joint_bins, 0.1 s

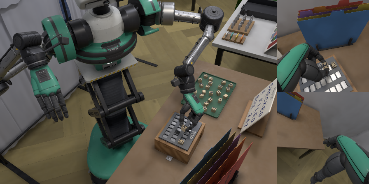R joints 23 71 24 139 80 -105 41, 352 -302 365, 0 0 -100, 100 0 0, 96, tips 15 -12 123, 21 106 124, 4 106 125, -13 107 122, -28 104 102. L joints 89 58 -97 120 43 -57 112, 514 114 150, 11 -49 -87, -91 -39 10, 7, tips 15 -31 124, 16 -60 125, 6 -45 63, -10 -42 56, -22 -41 51. Torso joints 269. Base. Camera 983 -316 954, -64 31 -70, 48 88 -5

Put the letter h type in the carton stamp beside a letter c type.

128 128 128 128 128 128 128 255 128 128 128 128 128 128 128 128 128 128 128 128 128 128 128 124 124 128 124 122 126 136 0 128 128 128 128 128 128 128 128 128 128 128 128 128 128 128 128 128 128 128
